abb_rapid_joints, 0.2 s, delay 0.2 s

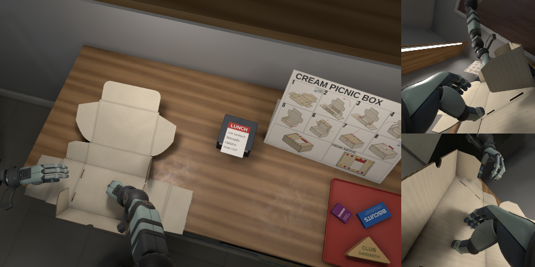R joints 114 8 28 89 -7 -15 -70, 515 -2 875, 0 1 -100, 28 96 1, 44, tips 14 9 104, 18 65 105, 3 67 105, -10 69 102. L joints 103 57 25 95 -45 -27 -94, 510 193 934, 35 -60 -72, -30 65 -70, 51, tips 13 -8 104, 17 -71 105, 4 -72 105, -10 -71 102. Torso joints 735. Base. Camera 406 -318 1952, 35 11 -93, 30 -95 0
T_ROB_R: MoveAbsJ [113.7,8.0,28.1,89.4,-6.9,-14.9,-69.7], vmax, fine, tool0;
T_ROB_R: g_MoveTo 44.3;
T_ROB_R: Set_thumb [13.7,8.9,104.3];
T_ROB_R: Set_index [17.7,64.7,105.1];
T_ROB_R: Set_middle [3.5,66.9,105.0];
T_ROB_R: Set_ring [-10.2,69.4,102.1];
T_ROB_L: MoveAbsJ [103.3,57.0,25.4,95.5,-45.2,-26.6,-94.1], vmax, fine, tool0;
T_ROB_L: g_MoveTo 50.7;
T_ROB_L: Set_thumb [13.0,-8.2,104.1];
T_ROB_L: Set_index [17.2,-70.7,105.1];
T_ROB_L: Set_middle [3.7,-72.3,104.8];
T_ROB_L: Set_ring [-10.4,-71.4,102.2];
Set_torso [734.9];
Set_base [0.0,0.0,0.0];

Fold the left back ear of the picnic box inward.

T_ROB_R: MoveAbsJ [112.3,8.1,27.8,88.8,-7.3,-14.5,-70.5], vmax, fine, tool0;
T_ROB_R: g_MoveTo 44.1;
T_ROB_R: Set_thumb [12.6,11.1,104.5];
T_ROB_R: Set_index [17.8,67.2,105.1];
T_ROB_R: Set_middle [3.4,68.3,104.6];
T_ROB_R: Set_ring [-11.0,69.6,102.1];
T_ROB_L: MoveAbsJ [92.8,54.8,33.8,77.9,-52.8,-34.3,-86.4], vmax, fine, tool0;
T_ROB_L: g_MoveTo 47.8;
T_ROB_L: Set_thumb [12.0,-9.0,104.1];
T_ROB_L: Set_index [17.2,-69.3,105.1];
T_ROB_L: Set_middle [3.7,-70.2,104.8];
T_ROB_L: Set_ring [-10.4,-69.8,102.2];
Set_base [0.1,0.0,0.0];
